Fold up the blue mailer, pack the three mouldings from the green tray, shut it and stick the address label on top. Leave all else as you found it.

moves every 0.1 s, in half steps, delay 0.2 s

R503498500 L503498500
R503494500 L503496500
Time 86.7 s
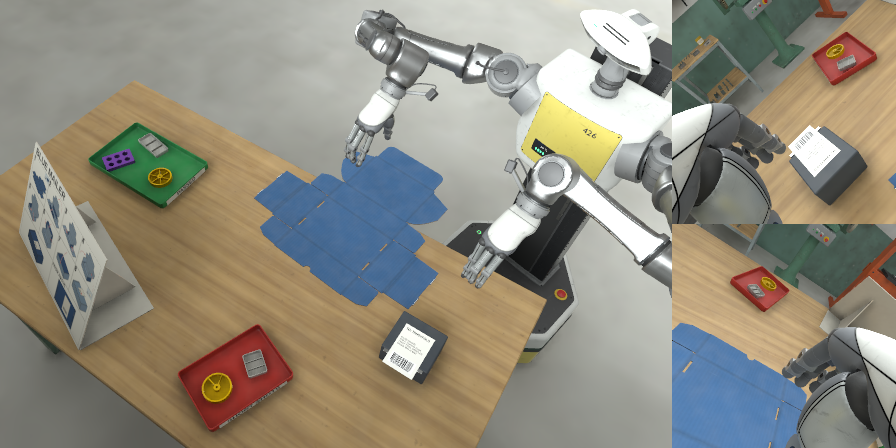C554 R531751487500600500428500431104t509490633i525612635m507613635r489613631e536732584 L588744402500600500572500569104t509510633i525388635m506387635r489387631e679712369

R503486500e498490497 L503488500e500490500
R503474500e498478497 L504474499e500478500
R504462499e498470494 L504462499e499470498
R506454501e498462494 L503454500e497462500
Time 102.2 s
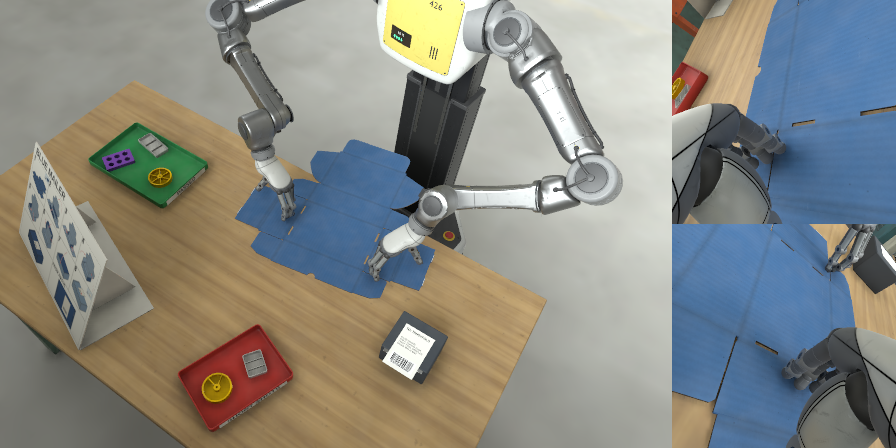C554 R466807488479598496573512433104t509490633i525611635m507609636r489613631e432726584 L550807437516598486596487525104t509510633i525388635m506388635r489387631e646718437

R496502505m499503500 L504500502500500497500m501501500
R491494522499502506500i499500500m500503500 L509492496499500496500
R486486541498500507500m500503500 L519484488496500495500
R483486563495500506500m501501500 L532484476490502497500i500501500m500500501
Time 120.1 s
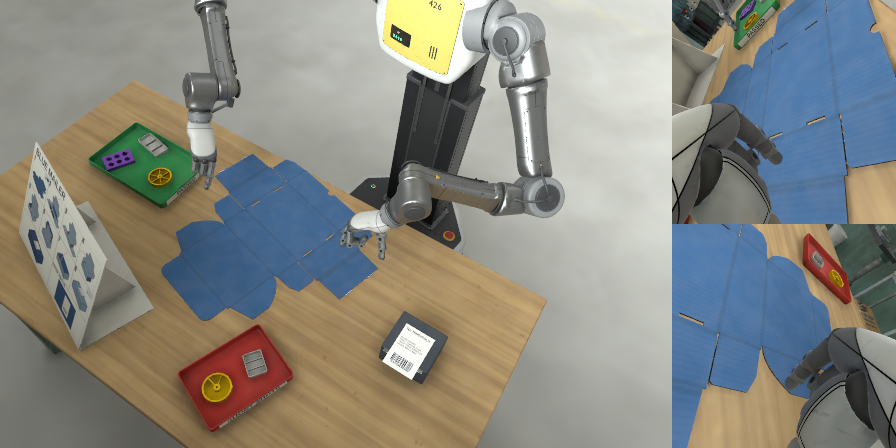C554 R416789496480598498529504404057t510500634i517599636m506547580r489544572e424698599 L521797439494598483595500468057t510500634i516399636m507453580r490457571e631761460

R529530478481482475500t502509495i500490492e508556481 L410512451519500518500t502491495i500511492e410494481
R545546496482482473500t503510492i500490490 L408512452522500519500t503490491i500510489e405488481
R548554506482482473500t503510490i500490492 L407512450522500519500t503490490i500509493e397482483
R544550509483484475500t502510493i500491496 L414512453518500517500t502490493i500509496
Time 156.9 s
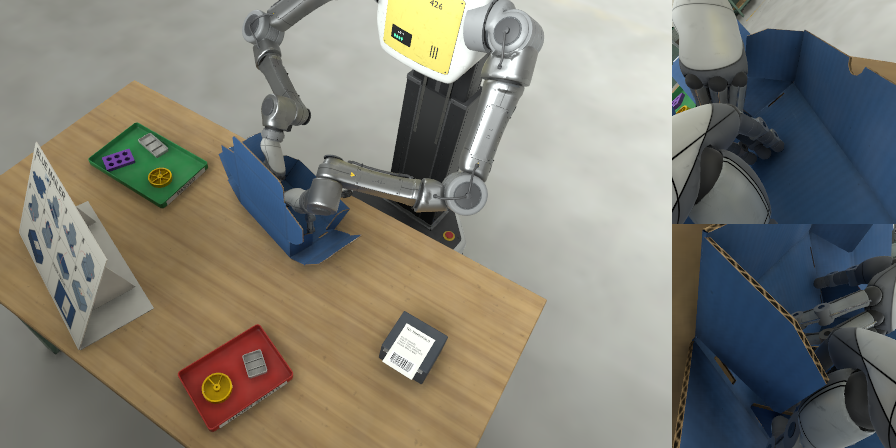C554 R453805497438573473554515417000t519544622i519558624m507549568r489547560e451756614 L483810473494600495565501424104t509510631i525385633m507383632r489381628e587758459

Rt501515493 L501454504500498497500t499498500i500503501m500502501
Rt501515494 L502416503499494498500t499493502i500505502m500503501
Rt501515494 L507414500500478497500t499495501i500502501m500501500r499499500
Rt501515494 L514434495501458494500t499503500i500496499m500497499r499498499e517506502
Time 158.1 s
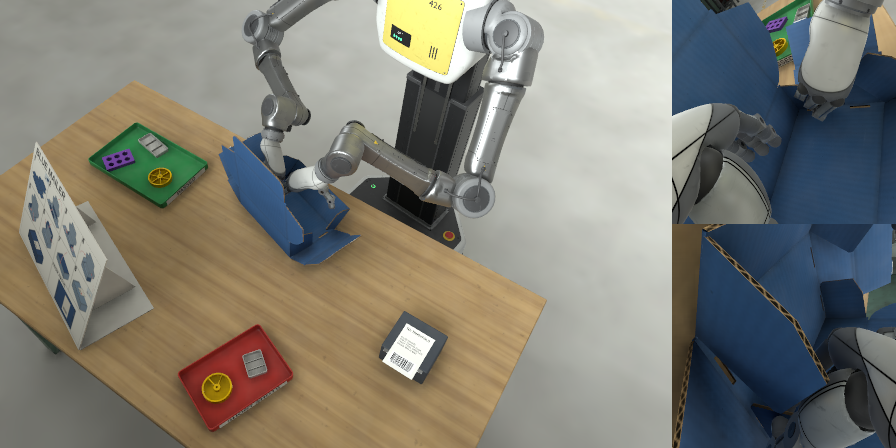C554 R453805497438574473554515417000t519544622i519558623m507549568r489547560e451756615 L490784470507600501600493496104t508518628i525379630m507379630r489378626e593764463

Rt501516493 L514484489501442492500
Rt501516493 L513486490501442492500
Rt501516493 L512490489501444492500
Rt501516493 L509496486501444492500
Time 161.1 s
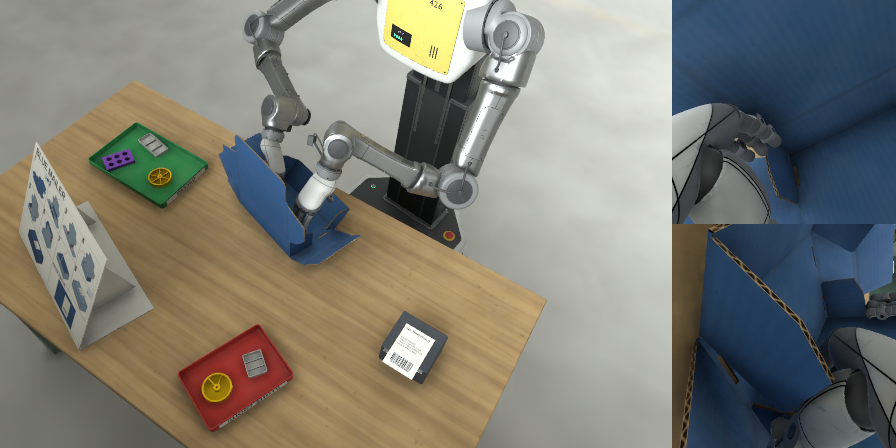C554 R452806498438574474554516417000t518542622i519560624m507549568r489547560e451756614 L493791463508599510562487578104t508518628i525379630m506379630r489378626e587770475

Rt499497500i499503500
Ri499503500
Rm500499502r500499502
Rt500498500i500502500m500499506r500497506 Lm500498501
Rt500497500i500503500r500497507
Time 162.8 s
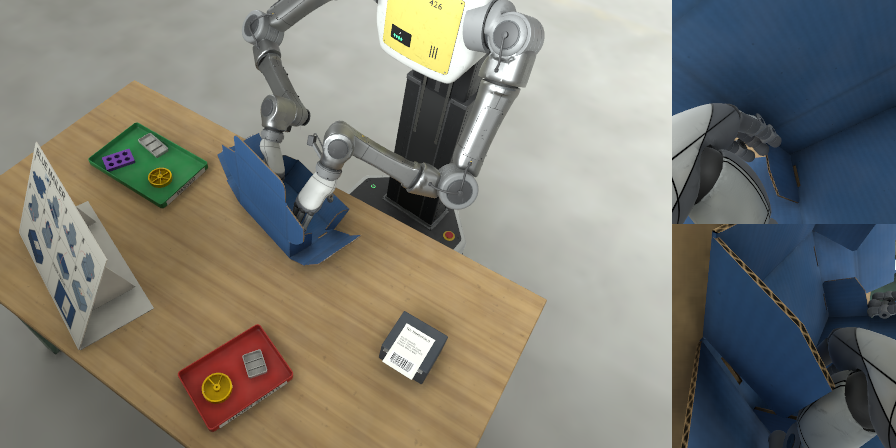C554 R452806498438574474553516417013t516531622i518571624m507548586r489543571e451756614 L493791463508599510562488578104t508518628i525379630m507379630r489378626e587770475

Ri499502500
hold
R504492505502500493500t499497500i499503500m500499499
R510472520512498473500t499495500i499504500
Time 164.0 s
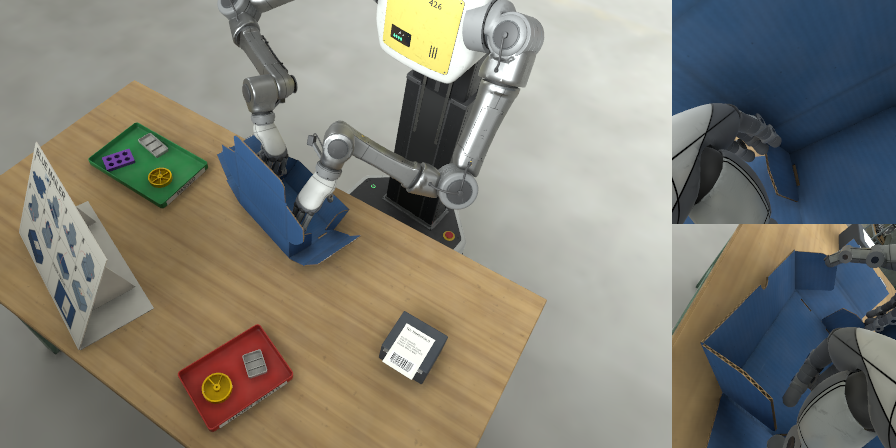C554 R463797511476597501561516423014t516530622i518572623m507548580r489543571e434733610 L493791463508599510562487578104t508518628i525379630m507377630r489378626e587771475

R510498503506500495500
R503500500t501505500i501495500
Rt501506500i501494500 Lm500504503
Rt501506500i501494500
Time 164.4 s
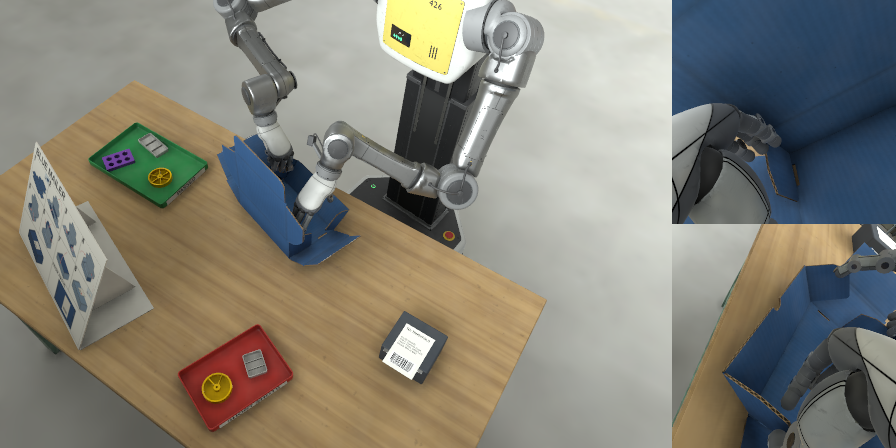C554 R467797513483598511562520424008t517533623i518568624m507548580r489543571e433731608 L493791463508599510562487578104t508518628i525379630m507377630r489378626e587771475

Rt501505500i500495500 Lm500505504
Rt501506500i500494500
Rt501506500i501494500
Rt501505500i501494500 Lm500506503
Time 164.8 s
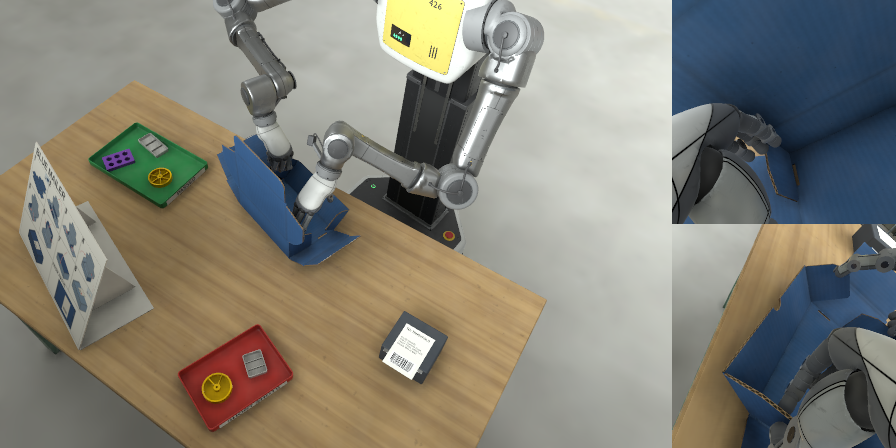C554 R467797513483598511562520424000t518540623i519562624m507548580r489543571e433731608 L493791463508599510562488578104t508518628i525379630m507377630r489378626e587770475

Rt501503498i501496497
Rt501508496i502491495m500499497r500500497
Rt501513493i502487491
Rt501514494i502486492m500500496r500500497 Lm500506503
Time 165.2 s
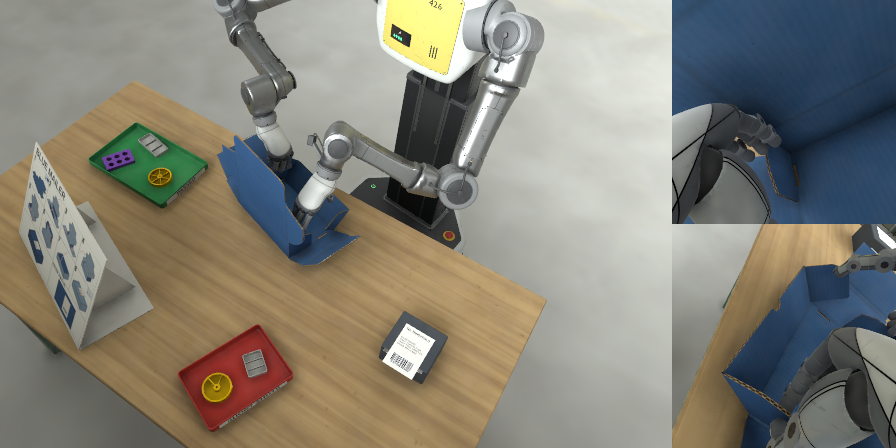C554 R467797513483598511562520424000t518542623i519560625m507548580r489543571e433731608 L493791463508599509562488578104t508518628i525379630m507378630r489378626e587770475

Rt501514494m500500497r500500497
Rt501513495m500500497r500500497
Rt501513495m500500497r500500497
R499500496502500499500t501513495m500500497r500501497 Lm499507503
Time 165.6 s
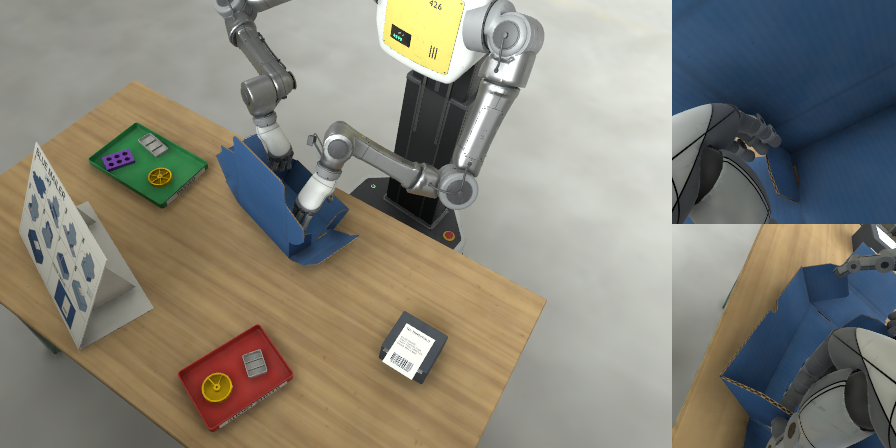C554 R467797513483598511562519424000t519543622i519559624m507547575r489543567e433731608 L493791463508599510562488578104t508518628i525379630m507378630r489378626e587770475

R491502484510500490500t501513494m500500497r500501497
R483504475517498482500t501513494m500500497r500501497
R482508473518498481500t501513495m500500497r500501497
R483510475517500482500t501513495m500500497
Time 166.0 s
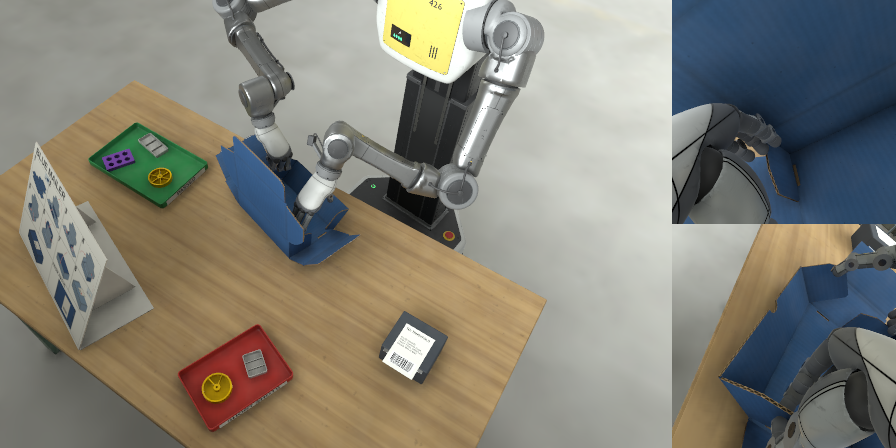C554 R465797511488598515563519425000t519544622i519559624m507547572r489544563e432730603 L493791463508599510562488578104t508518628i525379630m507377630r489378626e587770475

R483512475515500486500t501513495m500501498r500501499
R481518475510500490500t501513495m500501498r500502499 Lm499507504
R480522477508500494500t501513495
R483526481506500495500t501513495
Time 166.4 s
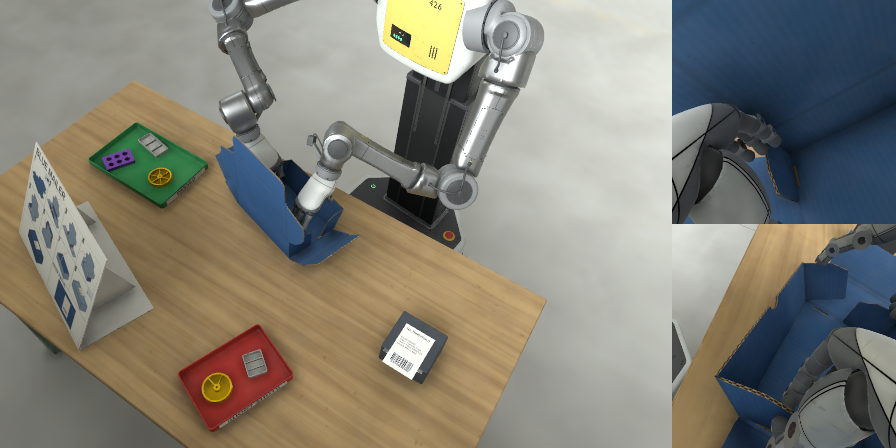C554 R462800506500596527566520428000t519544622i520559624m507548568r489545561e432729593 L493791463508599510562488578104t508518628i525379630m506378630r489378626e587770475

R482530483505500496500t501513495 Lm500508504
R488528487t501513494
R494516492t501513495
R496508498501502502500t501513495i502488494 Lm499509503
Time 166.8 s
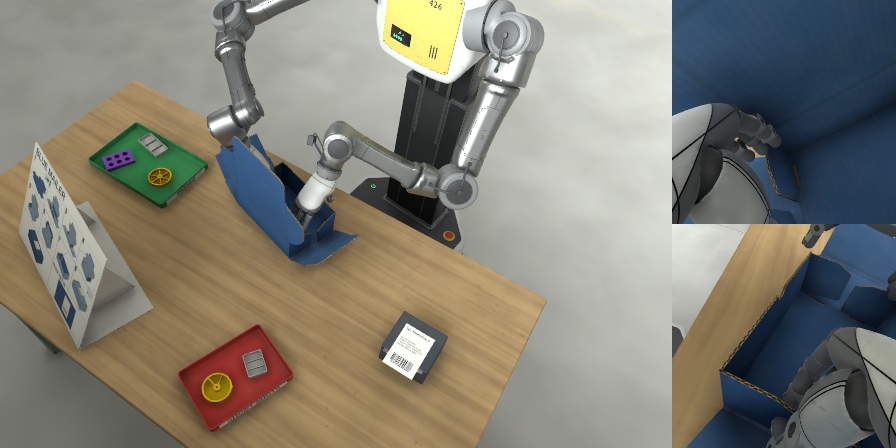C554 R458805503505595531567519429000t518543622i520558623m507548567r489547560e434732587 L493791463508599509562488578104t508518628i525379630m506378630r489378626e587770475

Rt501514495
Rt501514494
Rt501514494 L506520501506498495500
Rt501514494 L507526502498498501500m499510504
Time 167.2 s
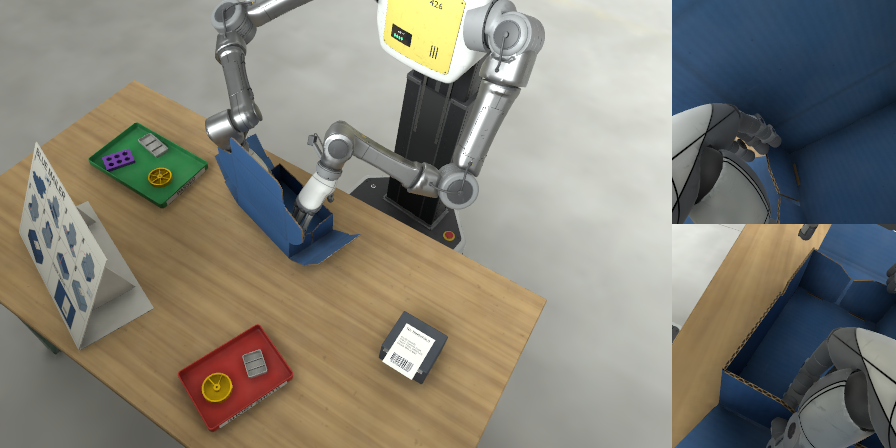C554 R458805502505595531567520429000t518543622i519557623m507548567r489547559e434732587 L493791463508599510562488577104t508518628i525379630m507377630r489378626e587770475

Rt501514495 L507532502490498507500
L507534502488500511500
L507532502492500509500t500498502i500502502m499506503r500502501
Rt501514494 L506526501498498501500t500496503i500505503m500506503r500504503
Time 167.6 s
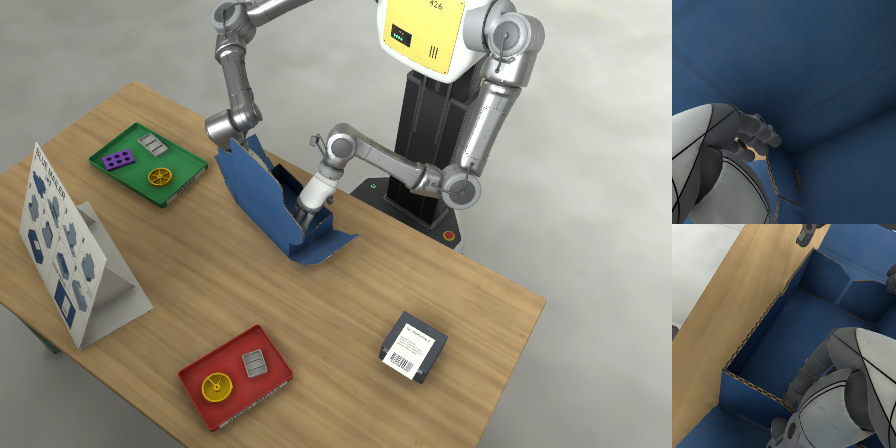C554 R458805502504595530567520429000t518543622i520557623m507548567r489547559e434732587 L493793463500600500562500578104t508518628i525379630m507379631r489378626e592773476

Lt500495503m500505503r500504503
Lt500497501i500503501m500502501r500504503
Lt500493502i500505502m500505502
Lt500488502i500507502m500507502r500505502
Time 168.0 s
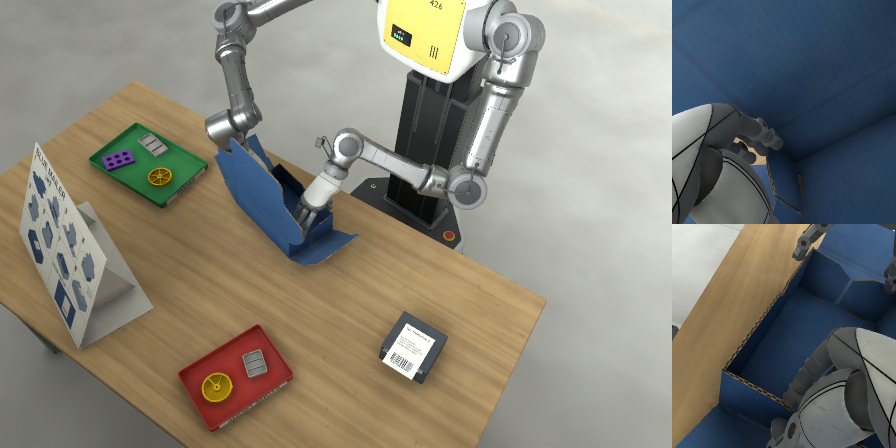C554 R458805502504595530567520429000t518543622i520557623m507548567r489547559e434732586 L493794463495600493562508578104t508515631i525384633m507379631r489382629e594774478

Lt500485503i500508502
Lt499487502
Lt500487503i500504501m499510504r500503500
Lt499489502i500501501
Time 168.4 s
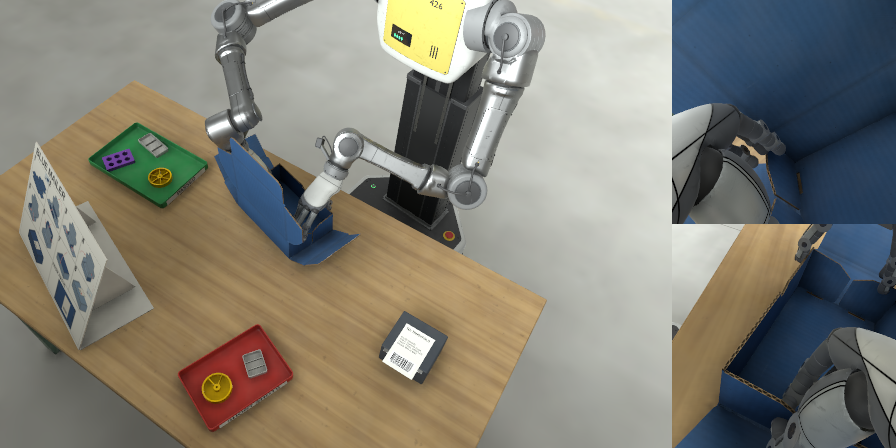C554 R458805502504595530567520429000t518543622i520557623m507548567r489547559e434732586 L493794463496600494562508578104t509511631i524391635m507378630r489387631e594774478

Lt499492502i500499500m499509504
Rt501509497i501493497 Lt499497501i500496500m499508504
Rt500502499i500498499 Lt499498501i500496499
Rt500499500i500501500 Lt500499500i500496499m500507503
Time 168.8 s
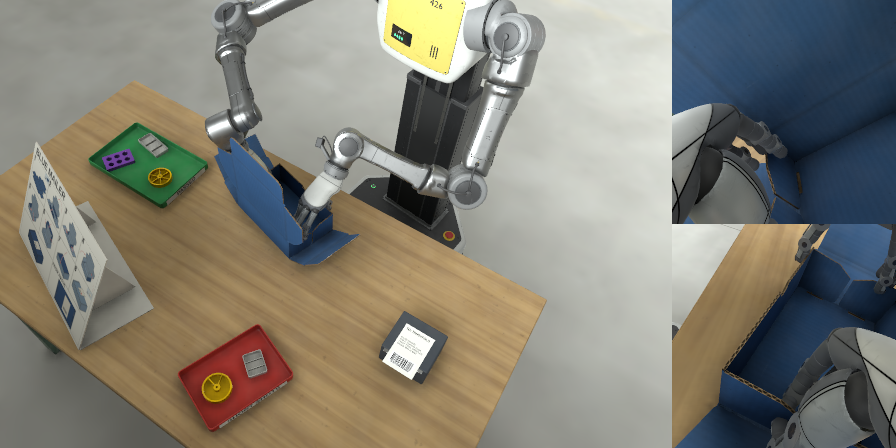C554 R458805502504595530567520429000t518543622i520557623m507548567r489547559e434732586 L493794463496600494562508578104t509511632i525391635m507378630r489389631e594774478

Li500499499
Rt500499500i500502500 L503518498t500493501i500499499m500508503
Rr500500501 Lt500490503i500500499
R500506503502500499500t500498500i500503500 Lt500485503i500502500m499510504
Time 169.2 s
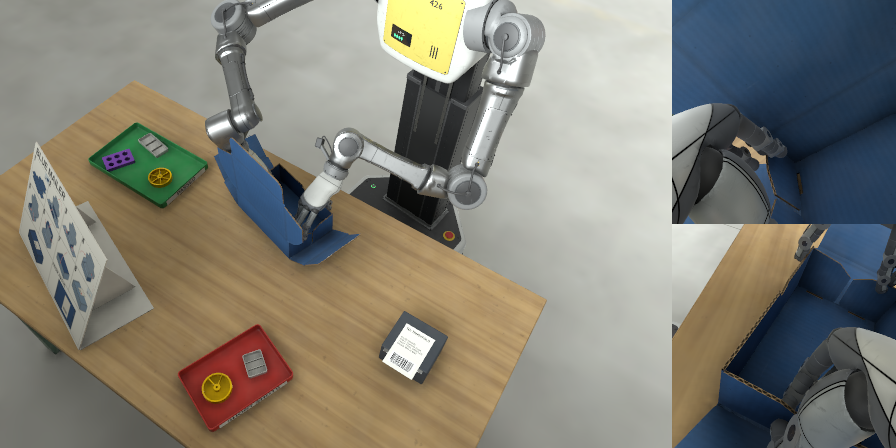C554 R457806502504595530567520429000t518540622i520559623m507548567r490547559e434732586 L493794463495600494562508578104t509512631i524392636m507378630r489389631e594774478

Lt500485503i500501500
Lt500486503i500498499
Lt500489502
Rt500499500i499502500m500500501r500500502 Lt499492502i501493498m499509504
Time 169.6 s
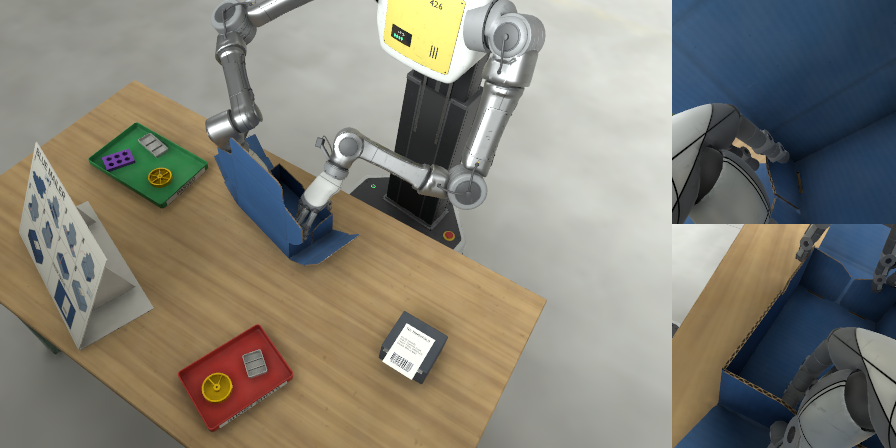C554 R458806502504595531567520429000t518539622i520562623m507548567r490547559e434732586 L493794463496600494562508578104t509511632i524399638m507377630r489389631e594774478

Rt500497500i499504500m500499506r499498506 Lt499495501i501491497m499508503
R497504502i499504501r499497511 Lt499497500i501490497
Rm500500506 Lt500498500i501490497m499507503
Rt500497500i500503500m500500507r499498515 Lt500499500
Rt499497500i499503500m500500502r499499513
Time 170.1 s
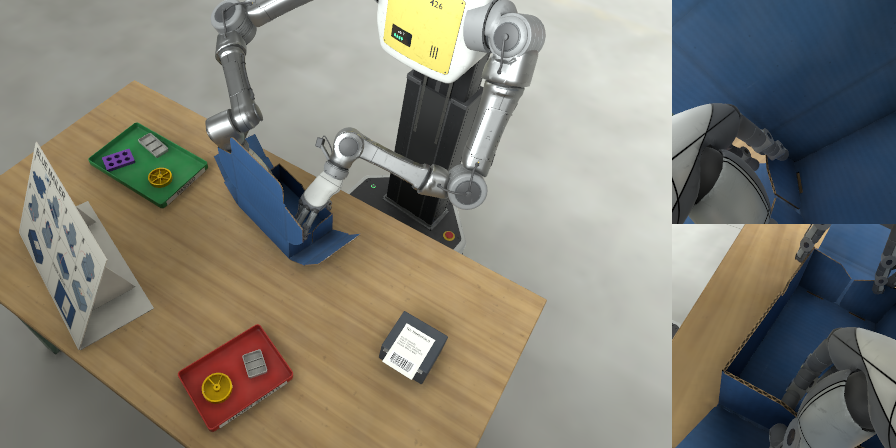C554 R458805502503595530567520429004t517536622i518566624m507547573r489545564e434732586 L493794463495600494562508578104t509511632i524394637m507377630r489389631e594774478

Rm500500502r500499510 Lt500494501i500498499m499508503
Rm500500502r500500506 Lt500492502
R501502504t500497500i500502500r500500505 Lt500491502i500499500m500508504
Ri500502500r500500504 Lt500492502
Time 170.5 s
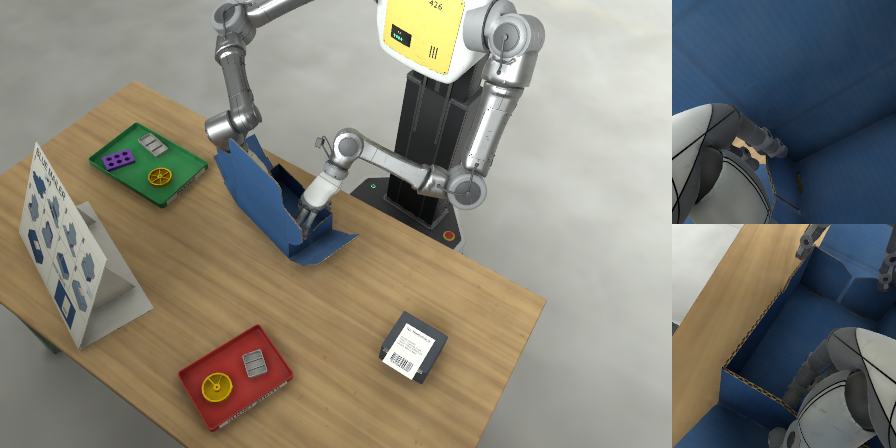C554 R457806502504595531567520429008t517533622i518569624m507547577r488545576e434732586 L493794463495600494562508578104t509511632i525394637m507378630r489389631e594774478

Ri500502500m499500502r501500503 Lt500492502i500497499m499509504
Rr501499502 Lt500492501
Rt500497500i500502500m500500501r501499501 Lt500495501i500498499
Ri499503500r500498500 Lt499497500i500495498m499508503
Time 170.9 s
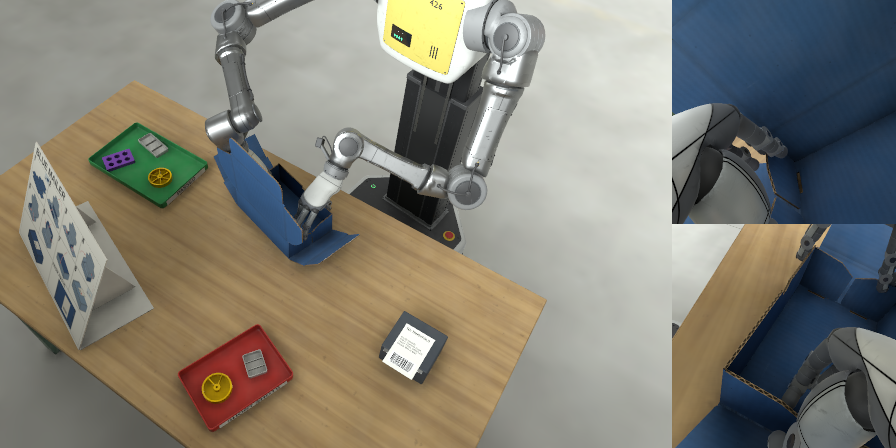C554 R457806502504595531567520429012t516531622i518571624m506547580r489545577e434732586 L493794463495600494562508578104t509510632i524394637m507377630r489389631e594774478

R498502504 Lt499500500i500493498
Rr500498499 Lt499501500m499508503
R498490504497502500500t500498500i500502500r500498498 Lt499498500i500496498m499509503
R496456505486502498500t499494500i499505499 Lt500492502i500501500m499510504
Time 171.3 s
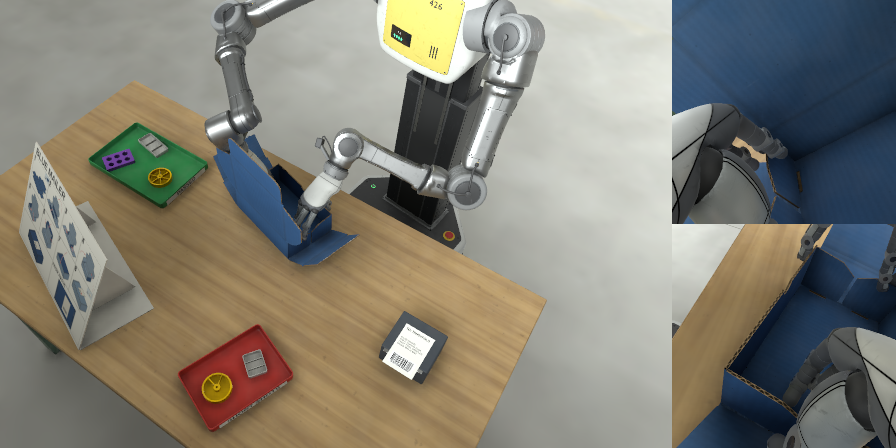C554 R457806502504595531568520429016t516528622i517574624m507547580r489545576e434732586 L493794463495600494562508578104t509512631i524390636m508377630r489389631e594774478

R495422506474504499500t500497500i500502500r500498498 Lt500491502
R490410510470504497500t499495500i499504500r500498496 Lt500490503i501500500
R482416519472502496500t499494500i499506500r500500497 Lt500489502i501498499m499511504
R465434534475502497500t498491504i499509504 Lt500491502
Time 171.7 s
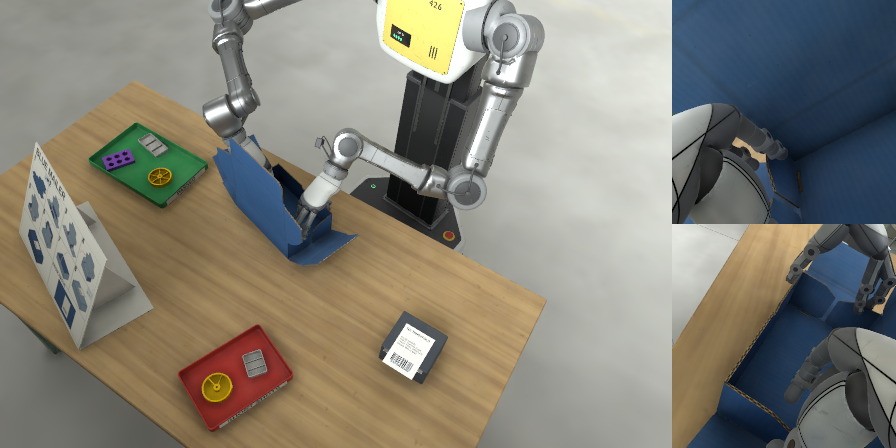C554 R456793503505599516566509426022t515524622i517577624m507547580r489542574e431727597 L493794463495600494562508578104t509511632i524395637m508376630r489389631e594774478

R449450549480502497500t498492504i499508504 Lt499493501i500496498r500501500
R441460558482502496500r500501500 Lt500493503i500498500m499515506r500503500
R439466559482500496500t499498502i500501501e501462574 Lt500495502i500496499m499515505r500505500
R439470559483500498500e505464569 Lt500496502
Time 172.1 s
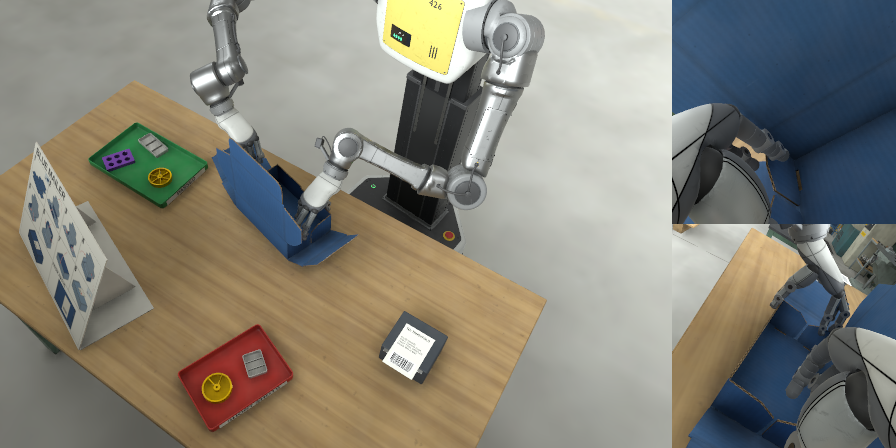C554 R445781512507600499565495424036t514515626i516587627m507547580r489543572e430719615 L493794463495600494562508578104t509509633i524396637m508375630r489390631e594774478

R448474550486502498500e507472555 Lt500496501i500497499m499514504
R473486528493500498500 Lt500496501
hold
R502500499 Lt500497501
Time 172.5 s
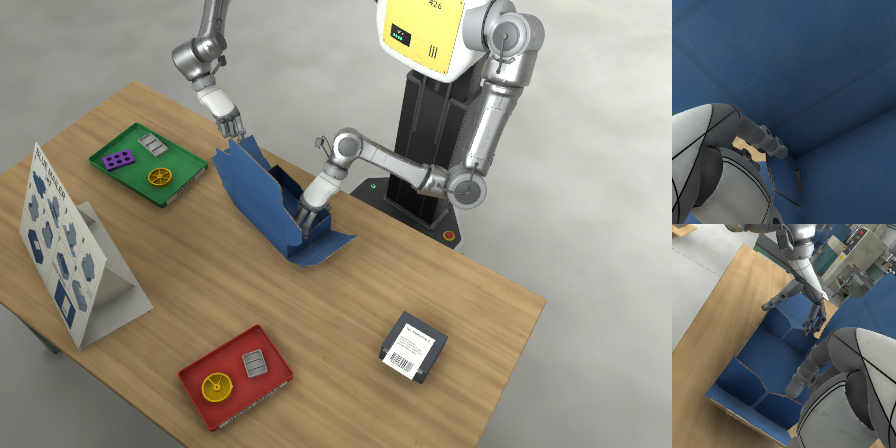C554 R435776522509599489565486425036t513514627i516587628m507547580r489543572e431713627 L493794463496600494562507578104t509511633i525392636m507375631r489394631e594774478

Lt500496502i500499500
R492506506499500498500t499498501i500502502 Lt500491503i500502501m499515505
R463524531491500492500 Lt500490503i500503501
R442548546488498487500t499498502 Lt500491503
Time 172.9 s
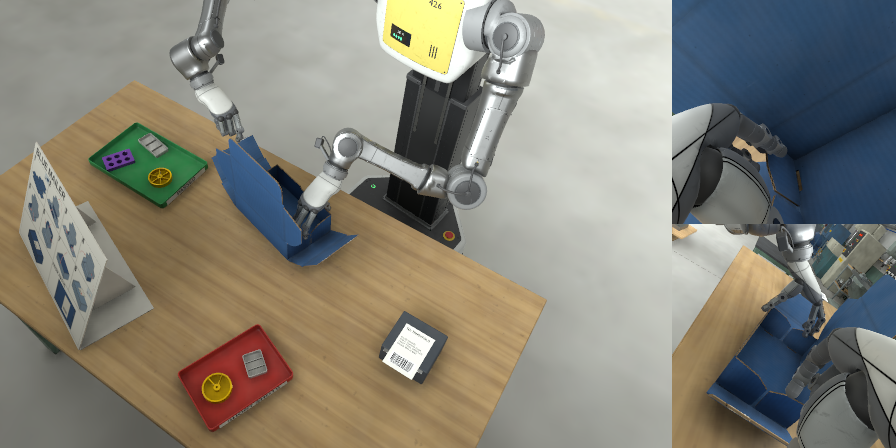C554 R434776522509599489565485426037t513514627i516587628m507547580r489543572e431713627 L493794463496600494562508578104t509510633i525391636m508375631r489394631e594774478

R452574536485498487500t499498503i500503503 Lt500493502i500501500
R478576511486500488500 Lt500495501i500499499
R513534480492500493500 Lt500497501i500498499m499515504
R537488459t500499500e495502484 Lt500498501i500495499
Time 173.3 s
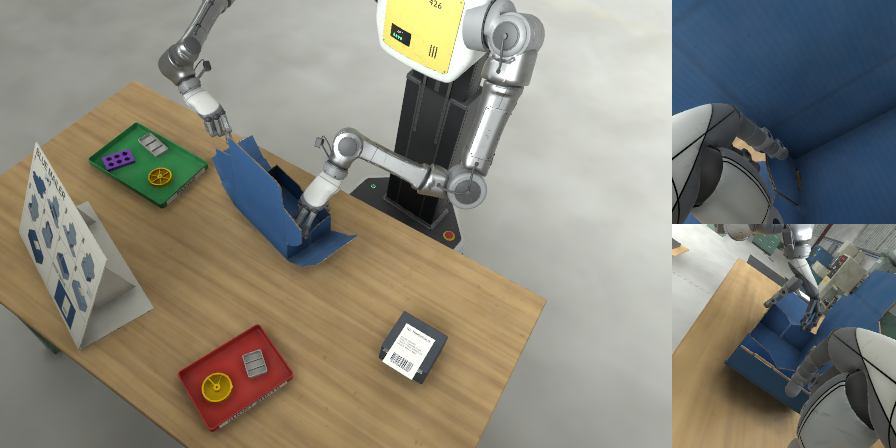C554 R425790529520595478563470429042t512511630i516591632m507547580r489543572e435724629 L493794463496600494562508578104t509509633i524397637m507374631r489394631e595774478

R548460448t500499500e488486481
R550454444e489488478 Lt500498500
R555458440e489494473 Li501497499
R555468440499500498500e491500469
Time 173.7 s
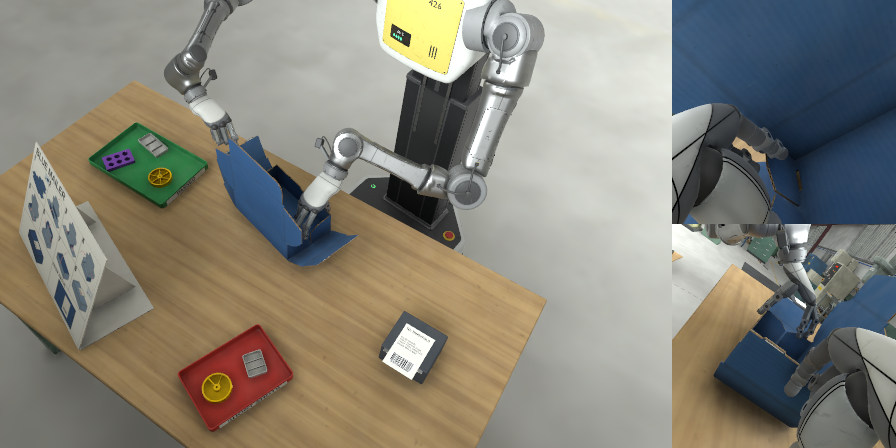C554 R434784519520595477564470429043t512510631i516591632m507547580r489543572e433723625 L493794463495600494562508578104t509510633i524393637m507375631r489394631e595774477

R549482445 Lt500498501i500498499
R542496453496500498500
R539508458495500496500t500501499i500499499 Li500496499
R537520462494500495500t500502498i500498498
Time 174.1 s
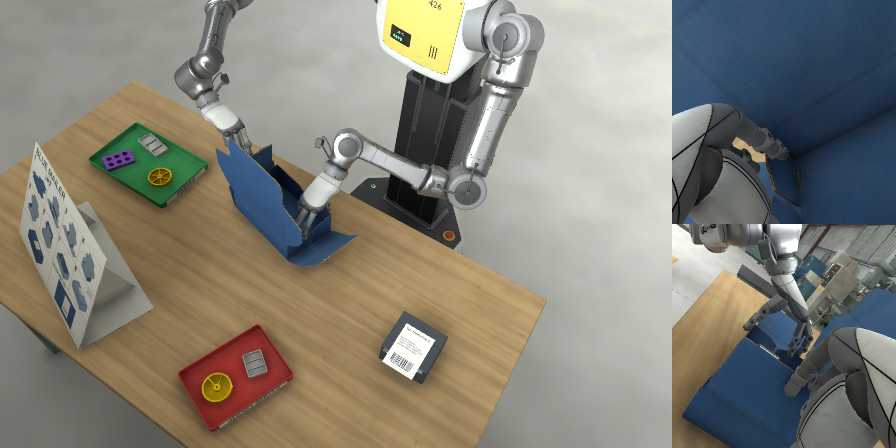C554 R444780507521595476563468429043t512510631i516591632m507547580r489543572e432725618 L493794463495600493562508578104t509512633i524395637m507375631r489394631e595774477

R532530466492500493500t500506500i501496500m500500499r500500499 Lt500497501
R528540471492500493500t501513499i502489499m500500497r500500497
R523546475492502493500t502523496i503480496m500500496
R518550481494502495500t501521495i502481495r500500497
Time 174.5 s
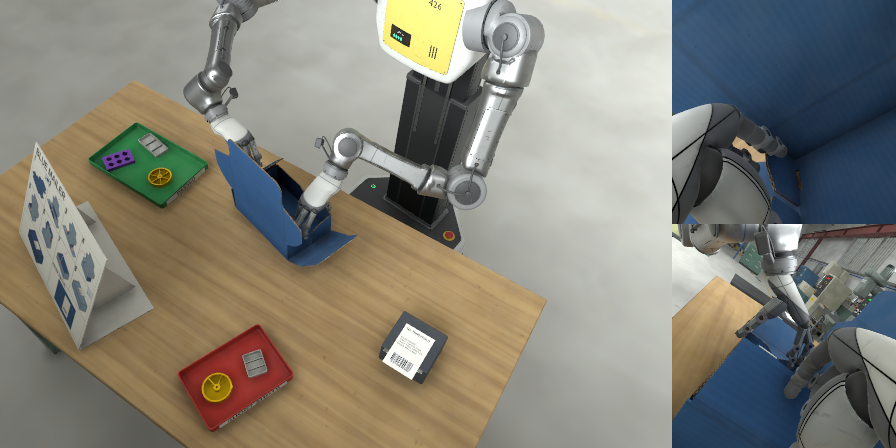C554 R451786499526592472562461431034t513516630i517585631m507547579r489543571e435733612 L493794463495600494562508578104t509512632i525391636m507374631r489394631e594774477

R512550489496500498500t501519493i502481494m500500497r500500497e516530485 Lm499514504
R508544494501500502500t498485500i499507497m500500499r500500499
R511536492509500508500t499488495i498512495m500500504r500500504
R512528489515500513500i498513496
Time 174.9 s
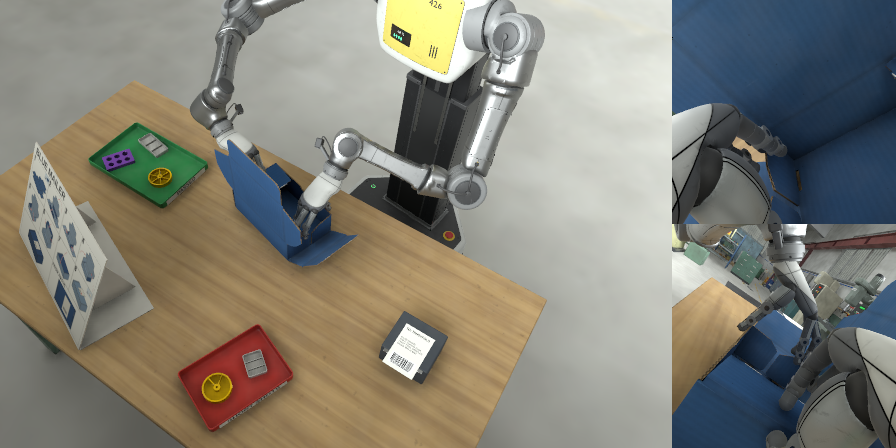C554 R454795496528591468560458432010t516532626i518569626m507547575r489544567e438739610 L493794463496600494562508578104t509512632i525391636m507374631r489394631e594774478

R507518492519500518500t500498496i498507497r500500503
R505516496521500521500t499497500i499503500
R503516500524500522500t500501501i500501501
R501516502526500521500t501505500i500499501
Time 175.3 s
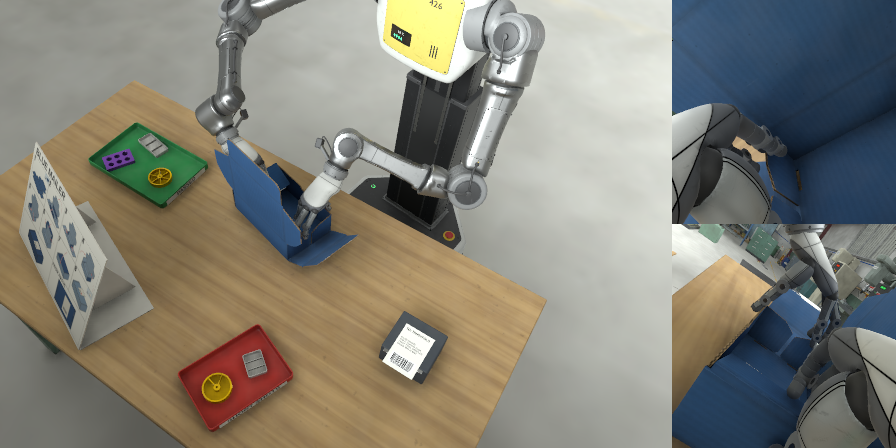C554 R455800495517597481564475428029t515520622i516583622m507547577r489543571e435735604 L493794463495600494562508578104t509512633i525391636m507374631r489394631e595774478

R501516502527500522500t501505500
R500514503527500522500t501505500i500499501
R500510503527500525500t501504500
R498508501528500527500
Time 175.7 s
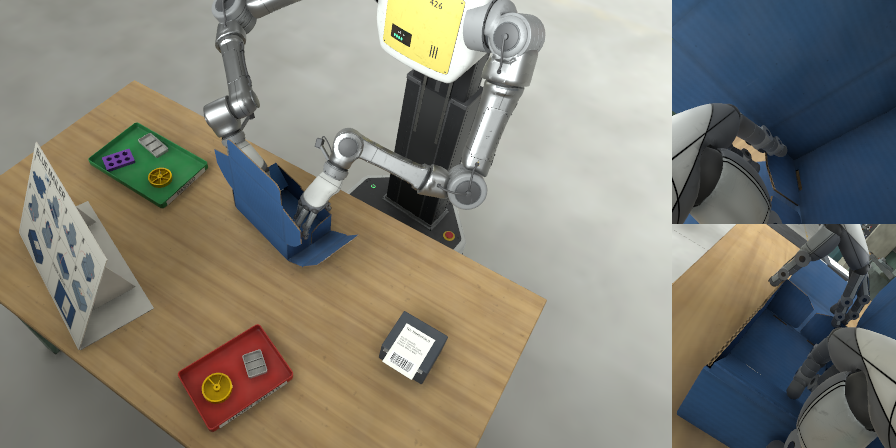C554 R455802496500600500567500426024t515524622i516583623m507547577r489543571e433731597 L493794463495600494562508578104t509512632i525391636m507374631r489394631e594774478

R500506500529500525500t501504500
R502504499529502525500t500504499i501494499
R503504498525500523500t500503499m500500499r500500498
R503506498520500520500t500504499i501493499m500500498
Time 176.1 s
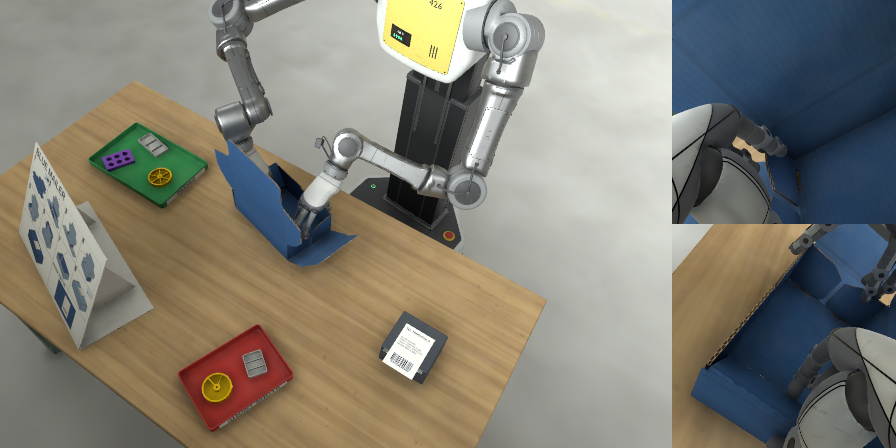C554 R454803497482596521564528428020t516528622i516582623m507547580r489543571e433728586 L493794463495600494562508578104t508512632i525391636m507374631r489394631e594774478

R502506499515500513500t500505499i501494499m500500497r500500497
R503506500509500508500t500507499i500495499m500500497r500501498
R503506500505500504500t501508498i501494499r500501498
R503510500t501509498i501494499m500500498r500501498
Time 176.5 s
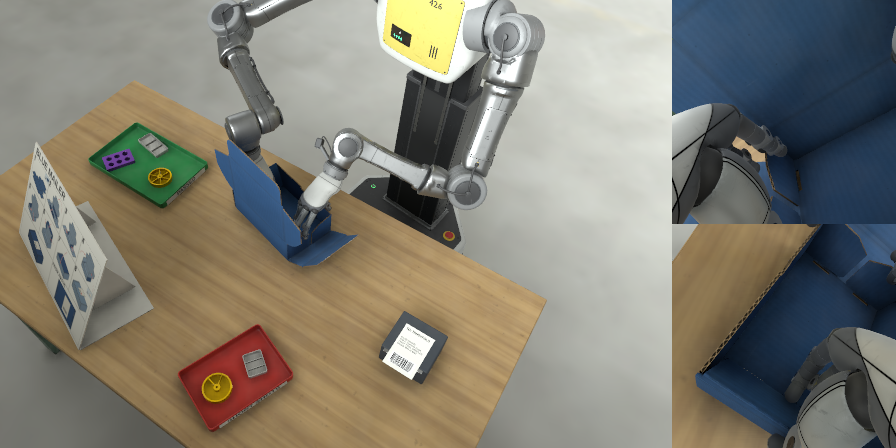C554 R453804497471590532560543432017t516529622i517578623m507547577r489544568e434728579 L493794463495600494562508578104t508512632i525391636m507374631r489394631e594774478

R503512500t501510498i501493499
R503510500499498498500t501511498m500500498
R500506503491498492500t501512497i501494499r500500499
R500504503486500488500t501513497e493500530
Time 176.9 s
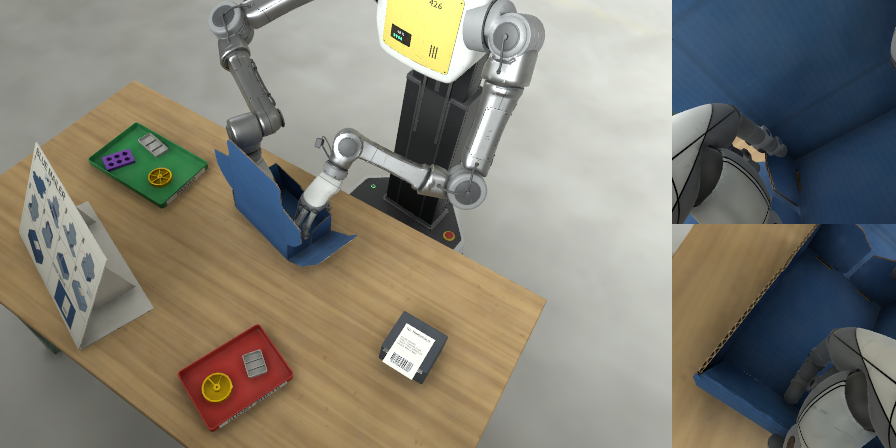C554 R453805497472590532560543432016t516529622i517575622m507547575r489545566e434728579 L493794463495600494562508578104t508512632i525391636m507374631r489394631e594774478

R500502503491500492500t501514497i501492499m500500499r500500499
Rt501513497i501491498r500500499
Rt501513497i502489497m500500499
Rt501514496i502488496r500500499
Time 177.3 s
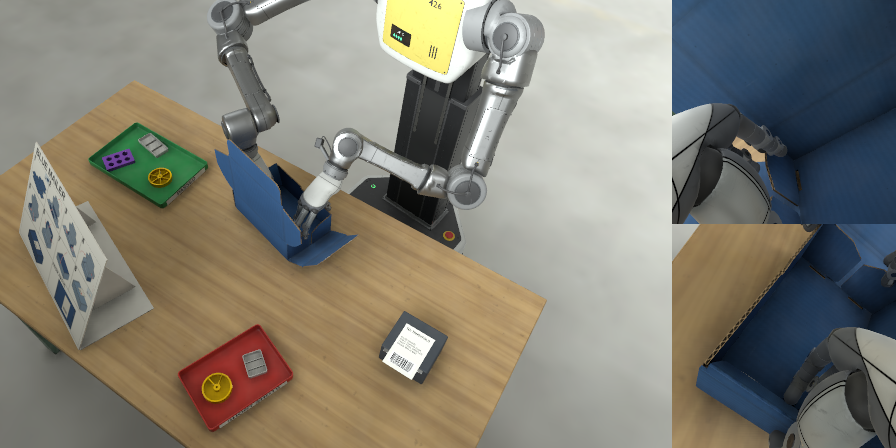C554 R453805497477594526562535430013t517532621i517575623m507547573r489545565e433728583 L493794463495600494562508578104t508512632i525391636m507374631r489394631e594774478

R503502498t501510498i501492498
R504498492502500503500t500502500i500499500
R506500488505500504500t500499500i500501500r500500501
R508514487i500502500
